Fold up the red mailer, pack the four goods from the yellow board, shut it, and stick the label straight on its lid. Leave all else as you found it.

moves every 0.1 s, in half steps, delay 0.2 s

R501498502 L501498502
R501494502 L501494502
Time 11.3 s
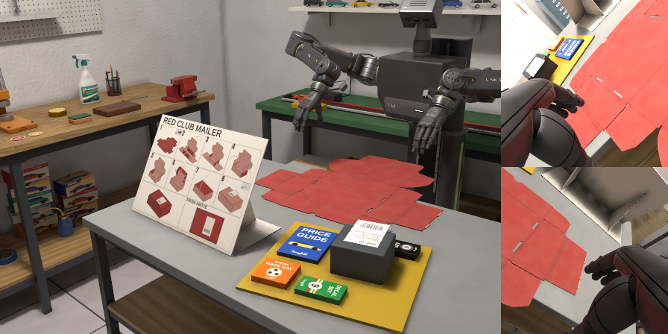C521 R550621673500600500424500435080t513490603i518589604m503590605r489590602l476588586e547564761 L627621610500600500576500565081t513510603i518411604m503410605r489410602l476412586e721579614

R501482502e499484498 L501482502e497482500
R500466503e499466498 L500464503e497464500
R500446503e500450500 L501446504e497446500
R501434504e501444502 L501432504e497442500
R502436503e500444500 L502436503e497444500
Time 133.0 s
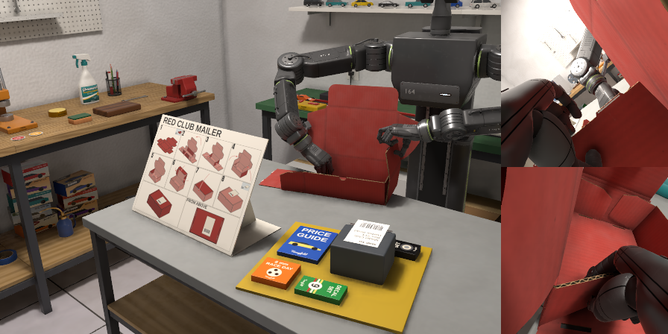C521 R558652641522594526573502431000t499547598i518538602m507549605r491536547l482536542e535578708 L597622609452584524576554464025t513487590i513434592m505464563r492466556l482467550e707587578

hold
L500496500
L520468489497496497500e518454490
L542440476498492494500e541418487
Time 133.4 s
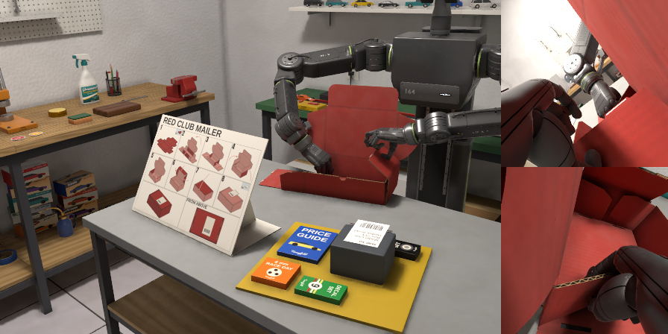C521 R558652641522594526573502431000t499547598i518538602m507549605r491536547l482536542e535578708 L590626612453585524576553463025t513487590i513434592m505464563r492466556l482467550e699588578

L568432463495486491500e565398491
L585444456495480488500t501500500e588404500
L597466448497476487500e597424514
L603486446497474487500
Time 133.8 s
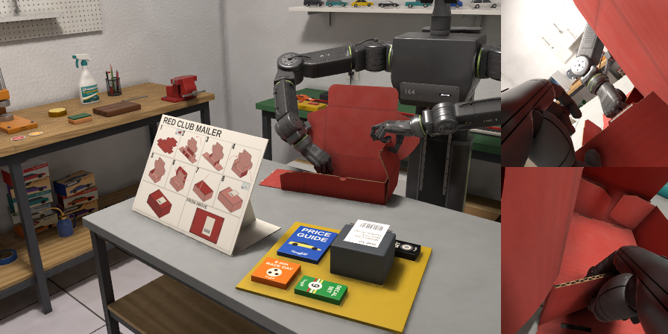C521 R558652641522594526573502431000t499547598i518538602m507549605r491536547l482536542e535578708 L594620610454586521578551464025t512487590i513434592m505464563r492466556l482467550e704577576

L605504445497476487500
L605522445497478487500
L605536448497478487500
L604544451498480488500
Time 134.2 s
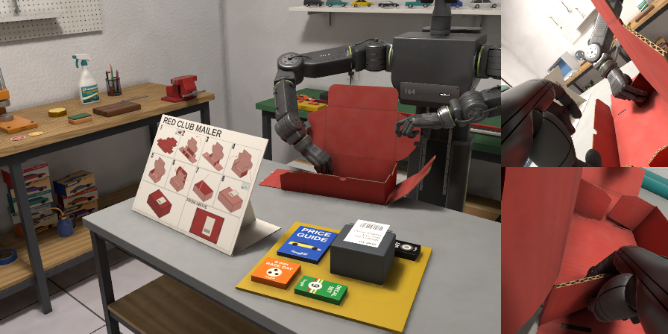C521 R558652641523594526573502431000t499547598i518538602m507549605r491536547l482536542e535578708 L610614601457589513585545474025t513487590i513434592m505464563r492466556l482467550e722566579

L605552458498480488500
L604558466500480490500
L604564472500480490500
L596564478501482492500
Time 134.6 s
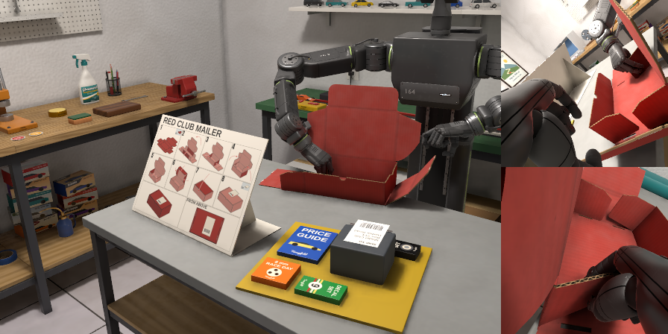C521 R558652641523594526573502431000t499547598i518538602m507549605r491536547l482536542e535578708 L630621591462592506591539486025t513487590i513434592m505464563r492466556l482467550e739569587

L568546485501488494500
L536526494
hold
hold
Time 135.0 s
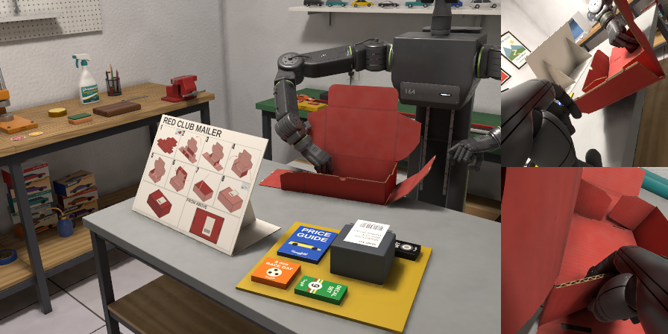C521 R558652641523594526573502431000t499547598i518538602m507549605r491536547l482536542e535578708 L647631586465594502594535496025t513487590i513434592m505464563r492466556l482467550e751573596

hold
L498500501499500498500
hold
hold
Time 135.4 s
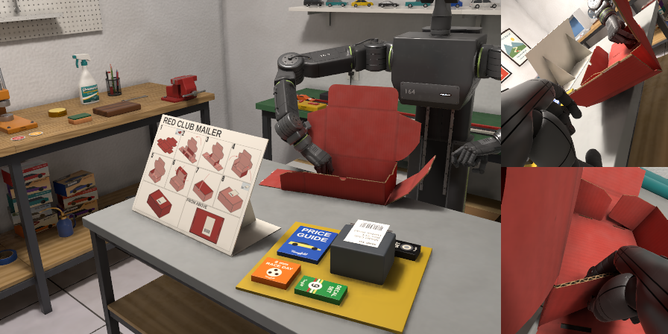C521 R558652641523594526573502431000t499547598i518538602m507549605r491536547l482536542e535578708 L648632586466594502594534497025t513487590i513434592m505464563r492466556l482467550e752573597

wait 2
Lt500501501i500499501
Lt500504507i500494508m500499510r500501504l501501501
Lt501512512i501485512m499492526r499500519l502504510
Lt502519511i502482510m498468539r497477542l499492531
